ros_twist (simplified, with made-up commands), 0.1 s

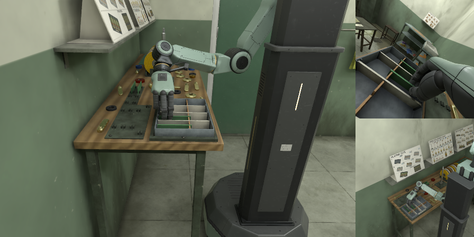R -235 510 33, -16 0 -99, -99 -2 16, 2, tips 19 46 148, 30 67 150, 9 67 150, -13 52 67. Base. Camera -1053 483 407, 90 -2 -43, -1 -100 2

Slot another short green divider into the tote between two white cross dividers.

twist: {linear: {x: 0.000, y: 0.000, z: 0.000}, angular: {x: 0.00, y: 0.00, z: 0.00}}
gripper: {position: 0.003}
thumb: {thumb_x: 0.000, thumb_y: -0.019, thumb_z: -0.002}
index: {index_x: 0.002, index_y: 0.020, index_z: 0.002}
middle: {middle_x: 0.000, middle_y: 0.019, middle_z: 0.003}
ring: {ring_x: 0.000, ring_y: 0.000, ring_z: 0.000}
cmd_vel: {linear: {x: 0.000, y: 0.000}, angular: {z: 0.00}}
